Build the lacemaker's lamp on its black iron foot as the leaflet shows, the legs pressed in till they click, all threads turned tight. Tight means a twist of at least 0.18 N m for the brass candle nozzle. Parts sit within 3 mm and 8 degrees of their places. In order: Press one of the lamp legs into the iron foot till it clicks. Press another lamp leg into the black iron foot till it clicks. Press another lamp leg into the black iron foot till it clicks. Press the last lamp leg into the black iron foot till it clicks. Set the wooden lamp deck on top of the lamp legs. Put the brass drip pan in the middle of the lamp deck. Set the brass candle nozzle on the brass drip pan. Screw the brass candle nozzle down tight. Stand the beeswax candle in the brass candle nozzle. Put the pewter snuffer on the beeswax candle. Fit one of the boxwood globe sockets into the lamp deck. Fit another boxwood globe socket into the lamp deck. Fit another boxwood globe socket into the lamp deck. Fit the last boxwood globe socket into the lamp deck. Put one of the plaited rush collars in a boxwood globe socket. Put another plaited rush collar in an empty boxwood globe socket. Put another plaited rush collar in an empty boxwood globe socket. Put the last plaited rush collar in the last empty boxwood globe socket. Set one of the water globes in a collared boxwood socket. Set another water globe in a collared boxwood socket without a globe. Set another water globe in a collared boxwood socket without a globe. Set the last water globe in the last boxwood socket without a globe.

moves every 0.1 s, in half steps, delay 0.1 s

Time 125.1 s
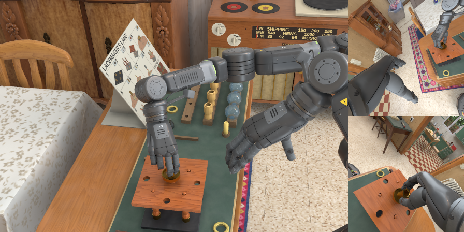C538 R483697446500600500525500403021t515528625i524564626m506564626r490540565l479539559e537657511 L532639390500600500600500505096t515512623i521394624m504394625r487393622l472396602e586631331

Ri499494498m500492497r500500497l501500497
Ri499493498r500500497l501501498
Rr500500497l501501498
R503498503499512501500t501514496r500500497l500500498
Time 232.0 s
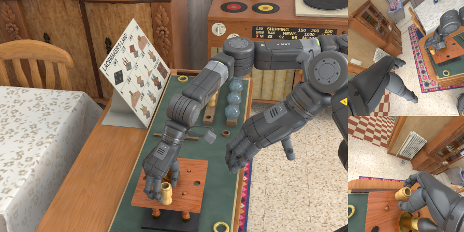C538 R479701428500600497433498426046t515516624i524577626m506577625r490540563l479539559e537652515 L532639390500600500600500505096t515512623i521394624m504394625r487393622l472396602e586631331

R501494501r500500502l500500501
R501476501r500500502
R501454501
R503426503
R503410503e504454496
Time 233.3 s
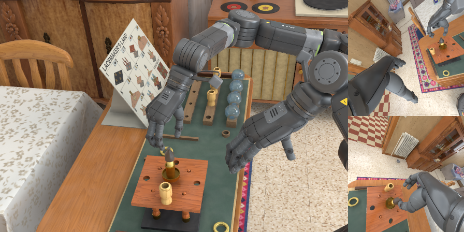C538 R485671448499600497425498434046t515516624i524577626m506577625r490540566l478539560e542636537 L532639391500600500600500505096t515512623i521394624m504394625r487393622l472396602e586631331

R535538615501518499500
R537538616501518499500
R537538616501518499500
R535536617501518499500e561520592
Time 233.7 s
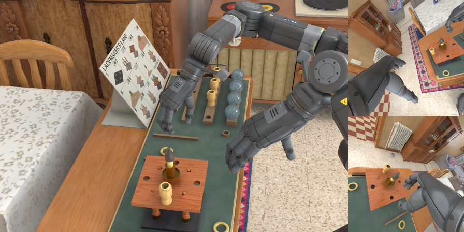C538 R492679471499600497417498444046t515516624i524577626m506577625r490540566l478539560e552640557 L532639390500600500600500505096t515512623i521394624m504394625r487393622l472396602e586631331

R534536616501518499500e566518586
R535536615501518499500e569518578
R535536615501518499500e576524577
R534534613501516499500e579520568
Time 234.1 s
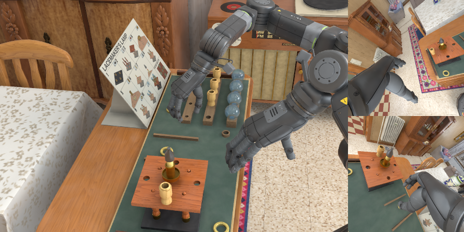C538 R498686494499600498411498454046t515516624i524577626m506577625r490540566l478539560e565644574 L532639391500600500600500505096t515512623i521394624m504394625r487393622l472396602e586631331

R534536616501518499500
R535538615501518499500
R535534615501518499500
R534536613503518500500
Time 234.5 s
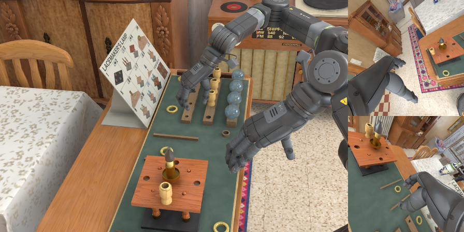C538 R505693516499600498406499466046t515516624i524577626m506577625r490540566l478539560e583649585 L532639391500600500600500505096t515512623i521394624m504394625r487393622l472396602e586631331

R534536613503518500500
R535536615501518499500
R535536615500518500500
R534536613500518500500
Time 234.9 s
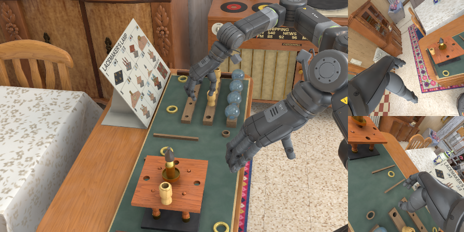C538 R511701539500600499403499477046t515516624i524577626m506577625r490540566l478539560e601653592 L532638391500600500600500505096t515512623i521394624m504394625r487393622l472396602e586631331

R534536613501518499500
R532536612501518499500
R531538605501518499500
R527540592503516500500
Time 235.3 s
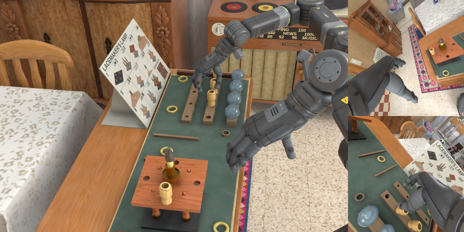C538 R518708561500600499401500489046t515516624i524577626m506577625r490540566l478539560e615653594 L532638391500600500600500505096t515512623i521394624m504394625r487393622l472396602e586631331

R517542559
R508542528
R501526504500500500500
hold
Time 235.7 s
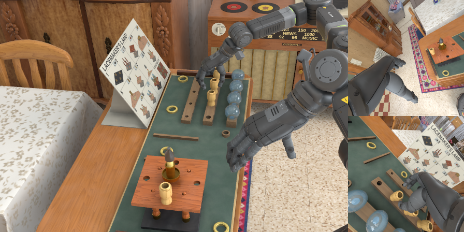C538 R521717572500600500400500495046t515516624i524577626m506577625r490540566l478539560e619653594 L533638391500600500600500505096t515512623i521394624m504394625r487393622l472396602e586631331

R499498499
hold
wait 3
R497498494
hold
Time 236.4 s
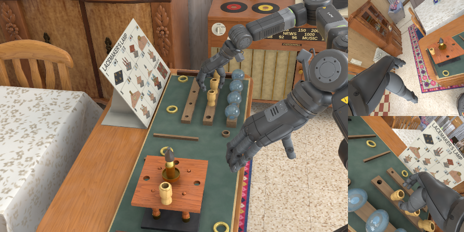C538 R521717572500600500400500495046t515516624i524577626m506577625r490540566l478539560e619653594 L532638391500600500600500505096t515512623i521394624m504394625r487393622l472396602e586631331

hold
hold
R499512499
R499524499
R499534499
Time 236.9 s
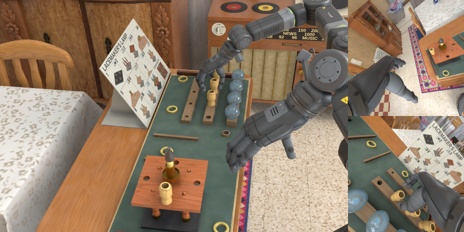C538 R520718571500600500400500495046t515516624i524577626m506577625r490540566l478539560e618653594 L532638391500600500600500505096t515512623i521394624m504394625r487393622l472396602e586631331

R499534499
R499530499
R500526500
R501516499
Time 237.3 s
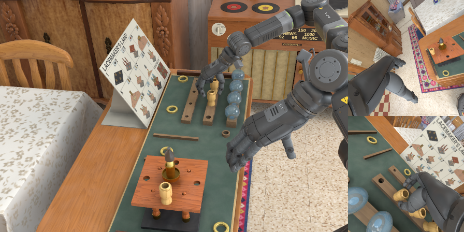C538 R520725571500600500400500495046t515516624i524577626m506577625r490540566l478539560e616654594 L532638391500600500600500505096t515512623i521394624m504394625r487393622l472396602e586631331

hold
hold
hold
Rt500505500i500494500m500495500
hold
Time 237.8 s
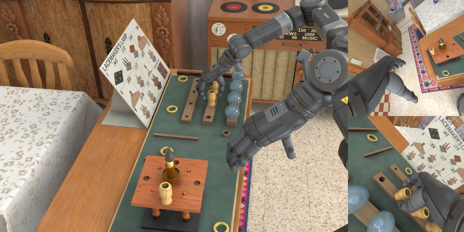C538 R520727571500600500400500495045t515516624i524577626m506577625r490540566l478539560e616654594 L532638391500600500600500505096t515512623i521394624m504394625r487393622l472396602e586631331

Rt500505500i500494500m500495500
Rt500504500i500494500m500495500
Rt500504500i500494500m500495500
Rt500504500i500494500m500495500
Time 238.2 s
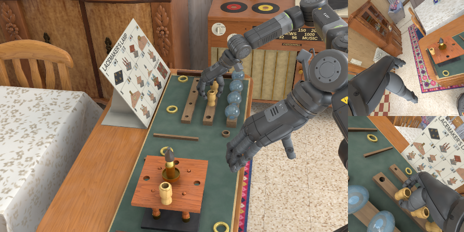C538 R520727571500600500400500495032t515522625i524569626m506570625r490540566l478539560e616654594 L532638391500600500600500505096t515512623i521394624m504394625r487393622l472396602e586631331

Rt500505500i500493500m500495500
Rt500500499i500499499m500495500
Rt500502499i500497499m500499500
Rt501508498i499495498m500499499l501500499
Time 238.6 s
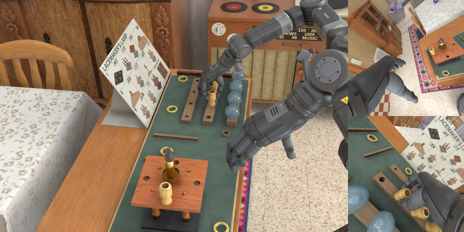C538 R520726571500600500400500495028t515523625i524566626m506565626r490540566l478539560e616654594 L532638391500600500600500505096t515512623i521394624m504394625r487393622l472396602e586631331

Rt501514497i499493498m500498498r500500497l501500497
Rt501512498i499494499
Rm500497499r500500497
Ri499493498m500496499r500500497l501500497
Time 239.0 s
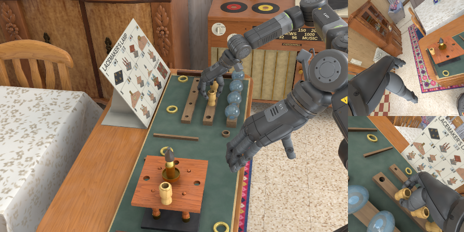C538 R520727571500600500400500495026t514525624i524566626m506566625r490540563l479539557e616654594 L532638391500600500600500505096t515512623i521394624m504394625r487393622l472396602e586631331

Rt502510498
Rr500500497
Rt502511498r500501497l500500498
R499496499l500500498
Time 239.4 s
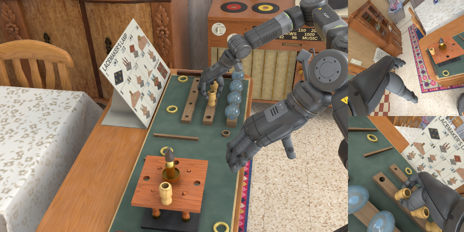C538 R520727571500600500400500495026t515525624i524566626m506566625r490540560l479539554e616654594 L532638391500600500600500505096t515512623i521394624m504394625r487393622l472396602e586631331

R499480499i498492498r500501498
R499460496t502512497r500501498l500501498
R496440484
R487434467500498500500r499501499
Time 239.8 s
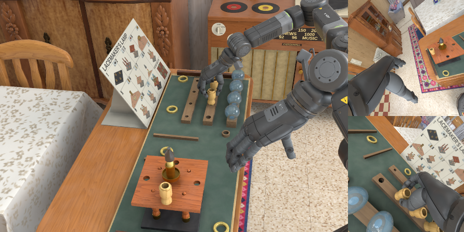C538 R520722571500600500400500495026t515525624i524566626m506566625r490541557l479540552e617653594 L532638391500600500600500505096t515512623i521394624m504394625r487393622l472396602e586631331

R472444435499494499500t502512497i499491498m500495498r499501499l500501499
R458460409499492499500
R451470394500490500500t502513497r500502499l500501500
R449472392500490500500l500501500e412494486 Le499500501
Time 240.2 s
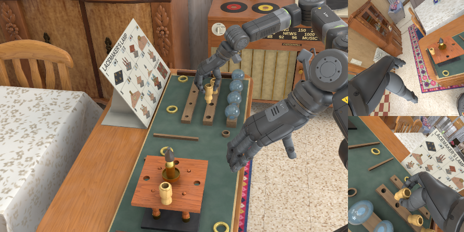C538 R514712558500600500400500491025t515525624i524565626m506565625r490542556l478541551e607654593 L533638391500600500600500505096t515512623i521394624m504394625r487393622l472396602e586631331

R452472395500490500500
R451470394500490500500
R454474394500490500500
R454474394500492500500
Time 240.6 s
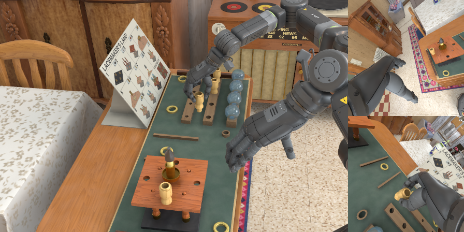C538 R505707537500600500401500484025t515525624i524565626m506565625r490543556l478542551e589652588 L532638391500600500600500505096t515512623i521394624m504394625r487393622l472396602e586631331

R454472394500492500500
R454470394500490500500e408484450
R455472395500490500500e414480442
R455472395499490501500e415478435
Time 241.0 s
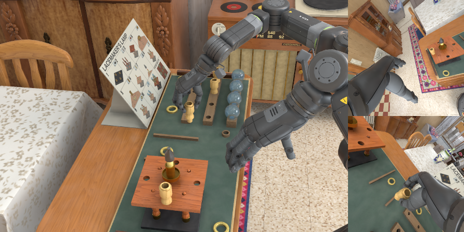C538 R495702517501600500402501478025t515525624i524565626m506565625r490543556l478542551e571649579 L532638391500600500600500505096t515512623i521394624m504394625r487393622l472396602e586631331

R455472395499490501500
R452470395499490501500
R454470394500490500500
R454472394500490500500
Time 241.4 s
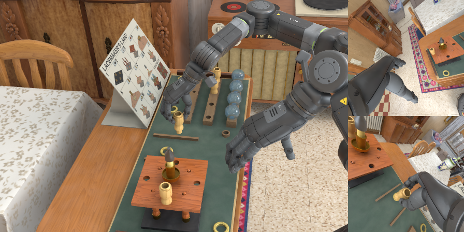C538 R486697496501600499404501472025t515525624i524565626m506565625r490543556l478542551e556646564 L532639391500600500600500505096t515512623i521394624m504394625r487393622l472396602e586632331

R455472395501490501500
R454472397500492503500e446484409
R456472397499492501500
R456470397499490501500
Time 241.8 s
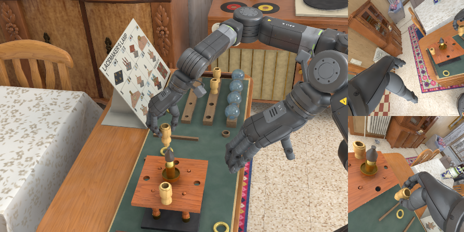C538 R476692476501600500406501466025t515525624i524565626m506565625r490543556l478542551e545644546 L532639390500600500600500505096t515512623i521394624m504394625r487393622l472396602e586631331

R455474398499490501500
R455480401499490501500
R462496414499492501500
R470514433500494503500
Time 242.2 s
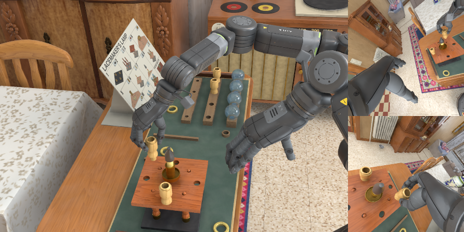C538 R467688456502600500409501459025t515525624i524566626m506565625r490543556l478542551e538644525 L532639390500600500600500505096t515512623i521394624m504394625r487393622l472396602e586631331

R483528463e492512452
R494534489
R501524504
hold
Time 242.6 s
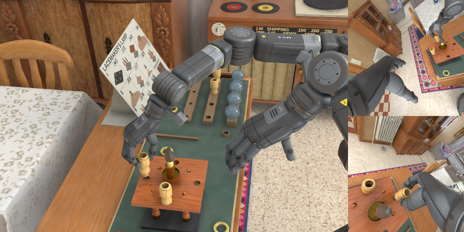C538 R464694448501600500409501458025t515525624i524565626m506565625r490543556l478542551e537647520 L532639390500600500600500505096t515512623i521394624m504394625r487393622l472396602e586631331

hold
R501496501500500500500
hold
hold
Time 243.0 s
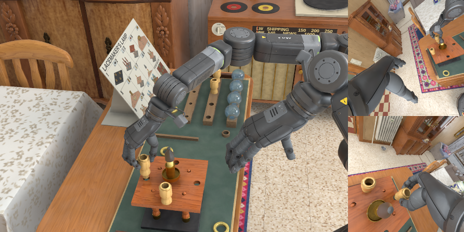C538 R464694449501600500409500458025t515525624i524565626m506565625r490543556l478542551e537647520 L532639390500600500600500505096t515512623i521394624m504394625r487393622l472396602e586631331

R501502504496500499500
R501504504
R501504504496500499500
R503500503
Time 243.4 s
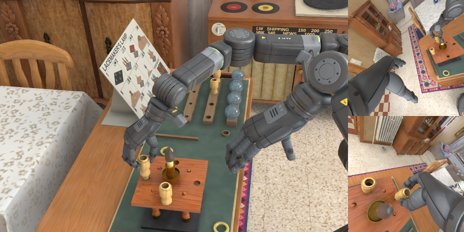C538 R464695449501600498409500458025t515525624i524565626m506565625r490543556l478542551e537648520 L532639390500600500600500505096t515512623i521394624m504394625r487393622l472396602e586631331

hold
hold
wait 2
R503502503
R503508503
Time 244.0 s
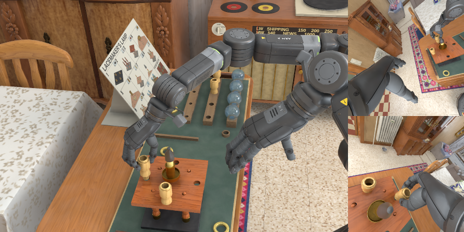C538 R464695449502600497409500458025t515525624i524565626m506565625r490543556l478542551e537648521 L532639390500600500600500505096t515512623i521394624m504394625r487393622l472396602e586631331

R501514501
R501518501
R501520501
R501520501
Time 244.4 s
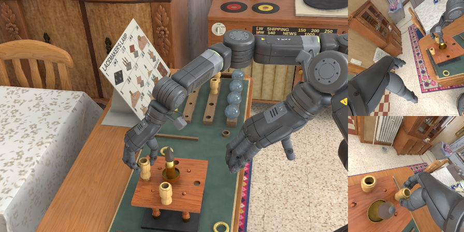C538 R464699449502600498409500458025t515525624i524565626m506565625r490543556l478542551e537650520 L532639390500600500600500505096t515512623i521394624m504394625r487393622l472396602e586631331

R501512501
hold
hold
Rt500507499i499495499m500498500
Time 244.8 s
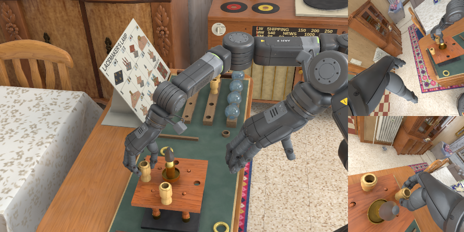C538 R464701449501600498409500458025t515525624i524565626m506565625r490543556l478542551e537651520 L532639390500600500600500505096t515512623i521394624m504394625r487393622l472396602e586631331

Rt500499500i500499500m500499500
Ri500501500m500501500
Rt500499500i500502500m500502500
Rt500499500i500503500m500503500
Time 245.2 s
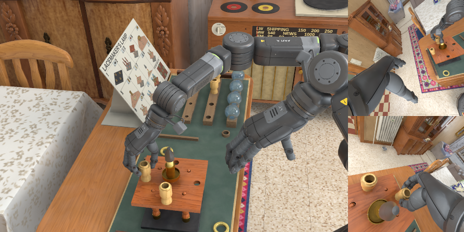C538 R464701449502600497409500458029t515523624i524567626m506566625r490543556l478542551e537651520 L532639390500600500600500505096t515512623i521394624m504394625r487393622l472396602e586631331

Rt500498500i500503500m500503500
Rt501492500i500510500m500509500r500498504l501498502
Ri500509499l500499503
Rt500495500r500498507l501498506
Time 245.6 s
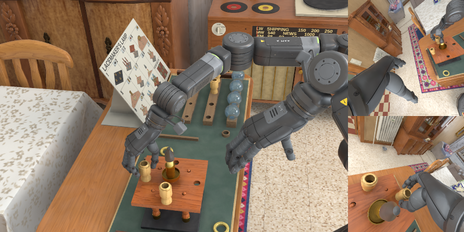C538 R464701449502600497409500458043t515517624i524575626m506574625r490541559l478540553e537651520 L532639390500600500600500505096t515512623i521394624m504394625r487393622l472396602e586631331

Rt499500500l500500504
Rt500501500m500501500l500500502
Ri499500500r500500502l500500502
Rr500500502
Rr500500502
R503488503r500500502l501500501
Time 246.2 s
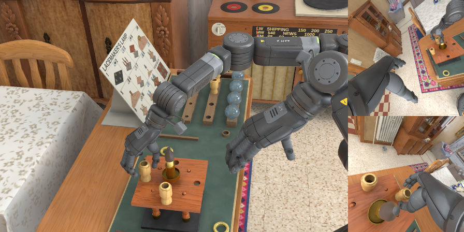C538 R464701449502600497409500458046t515516624i523577625m506577625r490541565l478540558e537651520 L532639390500600500600500505096t515512623i521394624m504394625r487393622l472396602e586631331

R503468503
R506448508l500500501
R511440523500502500500l500499501
R523452551500506500500e511470554
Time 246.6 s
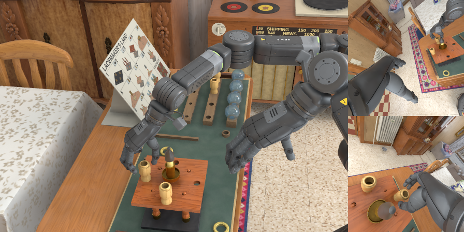C538 R464695449502600498409500458046t515516624i523577625m506577625r490541566l479540559e537647522 L532639390500600500600500505096t515512623i521394624m504394625r487393622l472396602e586631331

R537480582500510500500e520482588
R545504605500510500500e528492608
R549518615500510500500e535500609
R548514613500510500500
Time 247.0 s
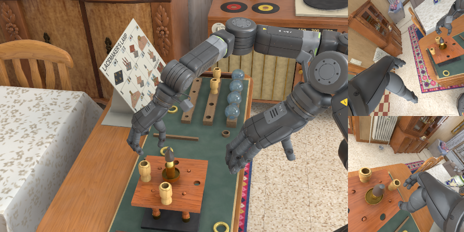C538 R471692465501600498407500463046t515516624i523577625m506577625r490541566l479539560e543645542 L532639390500600500600500505096t515512623i521394624m504394625r487393622l472396602e586631331

R549514612501512499500
R551514610501512499500
R548516610501512499500
R549518612501512499500
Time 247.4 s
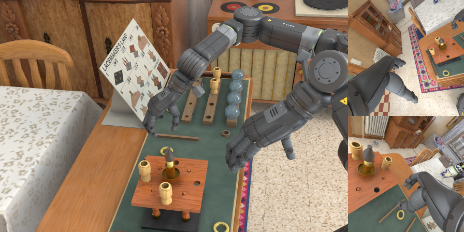C538 R480695487500600498404500471046t515516624i523577625m506577625r490541566l479539560e553647561 L532639390500600500600500505096t515512623i521394624m504394625r487393622l472396602e586632331

R548516613501512499500e571508582
R549516612501510499500e575504575 Le504494499
R548514610500510500500e579506571
R551518610500512497500e583514564
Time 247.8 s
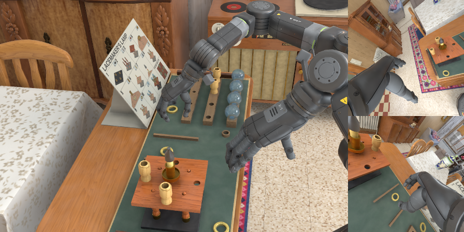C538 R489699509500600498402500478046t515516624i523577625m506577625r490541566l479539560e568649576 L532639391500600500600500505096t515512623i521394624m504394625r487393622l472396602e586631331

R548512610500512500500e588512557
R548516610501512499500e588512554
R549516609501510499500e589512547
R548514608501510499500e592510538
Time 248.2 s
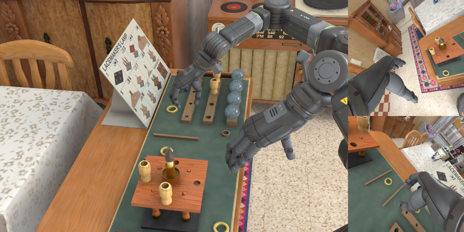C538 R498702530500600498401500486046t515516624i523577625m506577625r490541566l479539560e585651587 L532639391500600500600500505096t515512623i521394624m504394625r487393622l472396602e586631331

R548516610500512500500
R548516610500512500500
R548514610500512500500
R548514608503512500500
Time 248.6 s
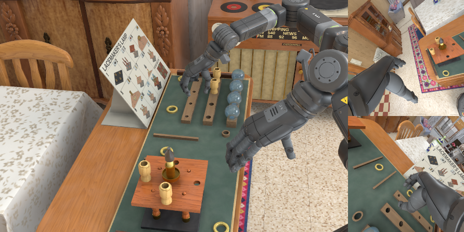C538 R508705552500600498400500494046t515516624i523577625m506577625r490541566l479539560e603653592 L532638391500600500600500505096t515512623i521394624m504394625r487393622l472396602e586631331

R548516610503512500500
R548516610501512499500
R548516610500512500500
R545516605500510500500e562506500
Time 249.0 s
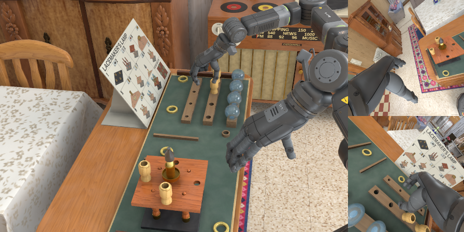C538 R517709574500600499400500502046t515516624i523577625m506577625r490541566l479539560e618653594 L532638391500600500600500505096t515512623i521394624m504394625r487393622l472396602e586631331

R542522596501510499500e551510497 Le497504500
R531528574501508499500
R517532540
R506532514
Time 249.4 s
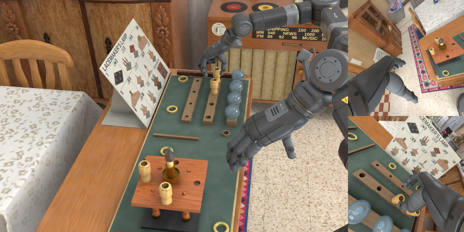C538 R524713591500600499400500508046t515516624i523577625m506577625r490541566l479539560e626655594 L533638391500600500600500505096t515512623i521394624m504394625r487393622l472396602e586631331

R500518500
hold
hold
hold
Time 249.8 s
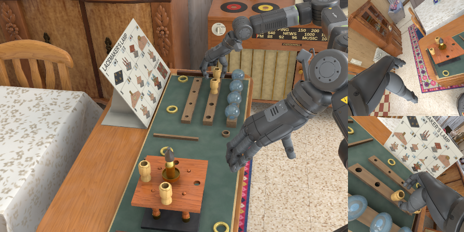C538 R525717592501600499400501508046t515516624i523577625m506577625r490541566l479539560e625654594 L532638391500600500600500505096t515512623i521394624m504394625r487393622l472396602e586631331

R500510497501500501500
R499524499
R499534499501500501500
R499532499
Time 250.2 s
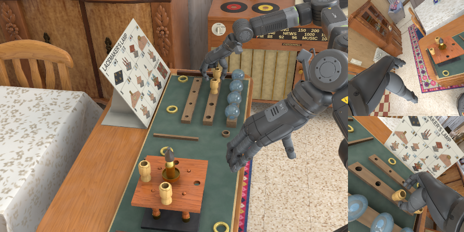C538 R525721592500600500400500508046t515516624i523577625m506577625r490541566l479539560e624654594 L532638391500600500600500505096t515512623i521394624m504394625r487393622l472396602e586631331

R499530499
R499524499
R499516499
hold
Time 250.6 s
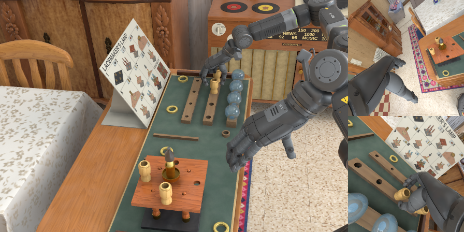C538 R524727592500600500400500508046t515516624i523577625m506577625r490541566l479539560e623654594 L532638391500600500600500505096t515512623i521394624m504394625r487393622l472396602e586631331

hold
hold
Rt500505500i500496500m500496500
hold
Rt500505500i500496500m500496500
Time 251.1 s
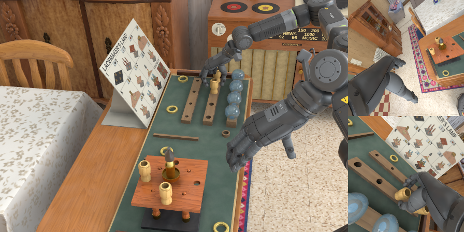C538 R524727592500600500400500508040t515520624i523574625m506574625r490541566l479539560e623654594 L532638391500600500600500505096t515512623i521394624m504394625r487393622l472396602e586631331

Rt500504500i500496500m500496500
Rt500504500i500496500m500496500
Rt500504500i500496500m500496500
Rt500504500i500496500m500496500
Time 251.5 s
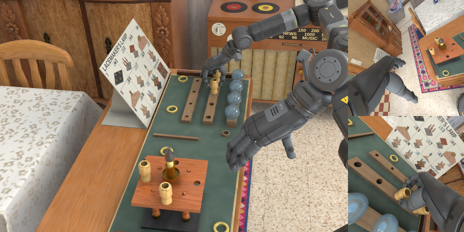C538 R524727592500600500400500508031t515524624i523570625m506569625r490541566l479539560e623654594 L532638391500600500600500505096t515512623i521394624m504394625r487393622l472396602e586631331

Rt500504500i500496500m500496500
Rt499500500i500496500m500496500
Rt500503499i500499500m500499500
Rt500509498i500498499m500498499r500500498l500500499
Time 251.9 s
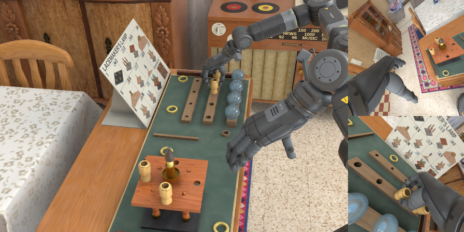C538 R524727592500600500400500508028t515524625i523567625m506566625r490541566l479539560e623654594 L532638391500600500600500505096t515512623i521394624m504394625r487393622l472396602e586631331

R501498499t501515496i500497499m500497498r500500497l501500497
Ri499495499m500495498
Ri499493499m500494498r500500497l501501497
Rm500493498r500500497l501501497
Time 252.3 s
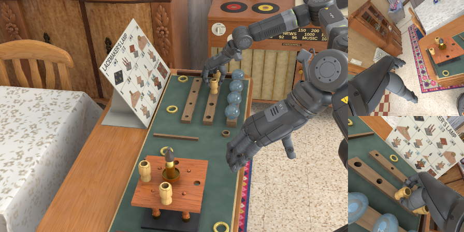C538 R525727592500600500400500508026t515527624i523569626m506567625r490541563l479539557e623654594 L532638391500600500600500505096t515512623i521394624m504394625r487393622l472396602e586631331

hold
Ri499493498r500500497l500500498
R499494499
R500478497m500494498r500501497l500500498
